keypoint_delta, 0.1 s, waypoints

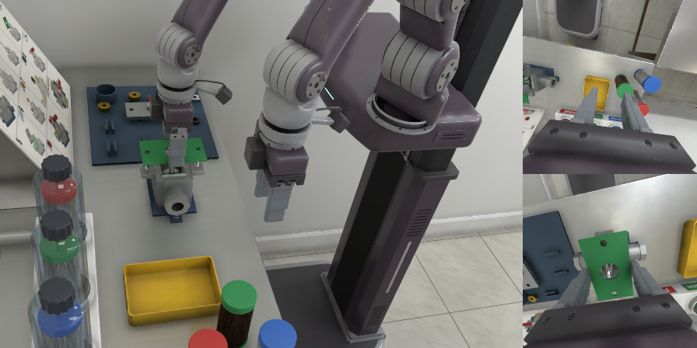R -71 718 886, 0 100 0, 26 0 -97, 71. L 96 586 622, 1 100 0, 27 0 -96, 43. Base. Camera 1698, 9 65 76, 99 -14 0

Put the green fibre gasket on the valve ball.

R500508500502500494498500506 L502500500497500500498499500 B500500500
